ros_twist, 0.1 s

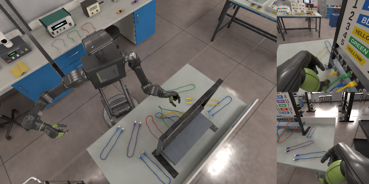R 330 -425 286, -12 63 -77, 98 18 -1, 14, tips 15 26 124, 15 67 125, 6 44 74, -10 40 66, -22 39 60. L 512 368 259, 63 17 -76, 25 -97 0, 15, tips 15 -26 124, 15 -68 126, 6 -44 74, -10 -40 66, -21 -39 60. Base. Camera 859 -54 1322, -47 17 -87, 44 90 -6

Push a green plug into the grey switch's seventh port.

right_twist: {linear: {x: 0.000, y: 0.000, z: 0.000}, angular: {x: 0.00, y: 0.00, z: 0.00}}
right_gripper: {position: 0.014}
right_thumb: {thumb_x: 0.000, thumb_y: 0.000, thumb_z: 0.000}
right_index: {index_x: 0.000, index_y: 0.000, index_z: 0.000}
right_middle: {middle_x: 0.000, middle_y: 0.000, middle_z: 0.000}
right_ring: {ring_x: 0.000, ring_y: 0.000, ring_z: 0.000}
right_little: {little_x: 0.000, little_y: 0.000, little_z: 0.000}
left_twist: {linear: {x: -0.055, y: 0.035, z: -0.065}, angular: {x: 0.01, y: 0.01, z: -0.61}}
left_gripper: {position: 0.014}
left_thumb: {thumb_x: 0.000, thumb_y: 0.000, thumb_z: 0.000}
left_index: {index_x: 0.000, index_y: 0.000, index_z: 0.000}
left_middle: {middle_x: 0.000, middle_y: 0.000, middle_z: 0.000}
left_ring: {ring_x: 0.000, ring_y: 0.000, ring_z: 0.000}
left_little: {little_x: 0.000, little_y: 0.000, little_z: 0.000}
cmd_vel: {linear: {x: 0.000, y: 0.000}, angular: {z: 0.00}}
